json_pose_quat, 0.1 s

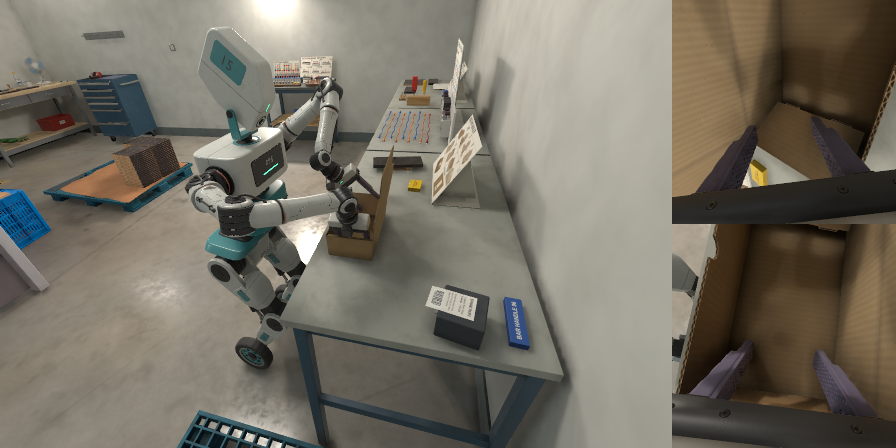R 492 -74 18, -3 39 -92, 100 9 0, 83. L 484 124 79, 58 33 -75, -74 -18 -65, 74. Base. Camera 783 -887 699, -33 76 -57, 93 36 -6
{"right": {"position": [0.492, -0.074, 0.018], "rotation": [0.147, -0.659, -0.725, -0.135], "gripper": 0.083}, "left": {"position": [0.484, 0.124, 0.079], "rotation": [0.325, -0.756, 0.550, -0.147], "gripper": 0.074}, "base": [0.000, 0.000, 0.000]}

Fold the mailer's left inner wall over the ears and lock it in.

{"right": {"position": [0.489, -0.072, 0.001], "rotation": [0.145, -0.660, -0.725, -0.133], "gripper": 0.084}, "left": {"position": [0.484, 0.134, 0.079], "rotation": [0.323, -0.756, 0.550, -0.147]}}
